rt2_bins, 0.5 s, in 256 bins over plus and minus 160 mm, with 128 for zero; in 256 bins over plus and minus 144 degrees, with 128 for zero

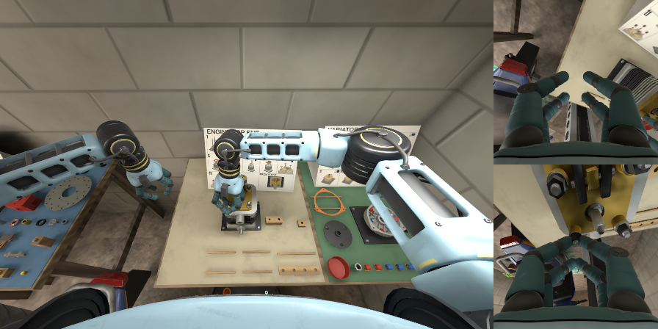R 352 61 1021, -33 7 -94, -23 -97 0, 6, tips 19 -11 129, 19 11 130, -19 4 128, -19 -5 128. L 398 287 1051, -1 0 -100, 43 -90 0, 19, tips 19 18 131, 19 -17 131, -19 -17 131, -19 17 131. Base. Head 0 52. Camera 129 3 1526, 62 0 -79, 0 -100 0

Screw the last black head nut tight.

0 137 135 128 128 128 79 255 128 128 128 128 128 128 128 128 128 128 128 128 128 128 128 128 128 128 210 128 128 128 128 128 128 128 128 128 128 128 128 128 128 128 128 128
